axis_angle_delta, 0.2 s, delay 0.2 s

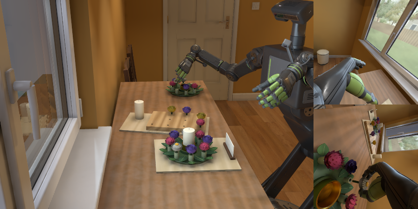R 329 -670 943, 57 -25 -78, 40 91 0, 34, tips 15 21 124, 24 70 125, 6 71 125, -10 42 59, -22 40 53. L 440 329 1189, 78 -34 -53, -43 -90 -6, 96, tips 15 12 123, 21 -106 124, 4 -106 125, -13 -107 122, -28 -104 102. Base. Camera 1128 1278 1585, -30 -88 -36, -95 32 -1

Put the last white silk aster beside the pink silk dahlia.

right position: -0.1 0.3 -0.3; rotation: -0.56 0.76 0.33 1.6; gripper: 1.9; thumb: 0.0 0.7 -0.1; index: 0.0 -0.2 0.0; middle: 0.0 -0.4 -0.1; ring: 0.0 0.0 0.1; little: 0.0 0.0 0.1
base: 0.0 0.0 0.0
